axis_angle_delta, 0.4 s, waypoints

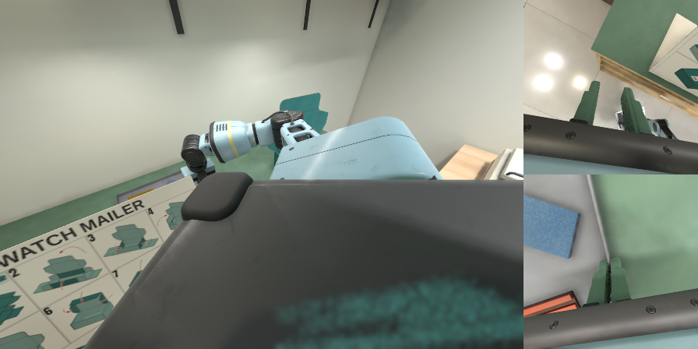R 470 -504 900, 18 -13 -98, -59 -81 0, 4. L 433 242 1080, 39 -16 -91, -38 -93 0, 30. Base. Head -73 41. Camera 80 -81 1415, 22 -72 -66, -96 -29 0

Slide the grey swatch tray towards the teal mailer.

right position: -4.1 -5.5 0.1; rotation: -0.30 0.50 -0.81 0.4; gripper: 0.0
left position: 0.0 0.0 0.0
